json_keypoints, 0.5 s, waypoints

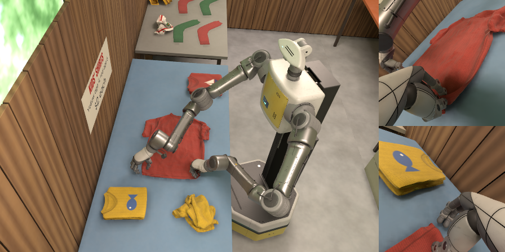R 820 -12 22, 0 0 -100, 100 9 0, 37, tips 14 24 134, 25 77 135, 6 77 135, -11 77 132. L 531 96 24, 0 1 -100, -64 77 0, 0, tips 20 -57 129, 27 -66 137, 5 -56 134, -11 -54 131. Base. Camera 946 1076 1590, -22 -63 -74, -96 29 4
{"right": {"points": [820.7, -11.7, 142.3, 791.8, -14.5, 22.4, 848.8, -9.2, 22.2], "thumb": [14.2, 23.9, 133.9], "index": [25.1, 77.4, 134.9], "middle": [6.5, 77.4, 134.6], "ring": [-11.3, 76.5, 131.6]}, "left": {"points": [530.2, 94.9, 144.4, 524.4, 103.2, 24.4, 537.1, 87.8, 24.4], "thumb": [20.0, -56.5, 128.6], "index": [27.2, -65.7, 136.9], "middle": [4.6, -55.7, 133.8], "ring": [-11.0, -53.6, 131.5]}, "base": [0.0, 0.0, 0.000]}

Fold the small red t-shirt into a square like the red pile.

{"right": {"points": [849.3, -19.2, 146.2, 821.0, -21.7, 26.3, 877.1, -16.9, 26.2], "thumb": [14.7, 24.7, 134.0], "index": [25.2, 77.2, 135.0], "middle": [6.2, 76.8, 135.6], "ring": [-11.2, 76.9, 131.7]}, "left": {"points": [530.5, 95.5, 144.1, 524.2, 103.9, 24.2, 536.8, 88.3, 24.1], "thumb": [22.9, -82.2, 111.1], "index": [20.2, -35.0, 122.7], "middle": [6.0, -46.5, 128.2], "ring": [-11.0, -54.4, 131.4]}, "base": [0.0, -0.5, 0.000]}
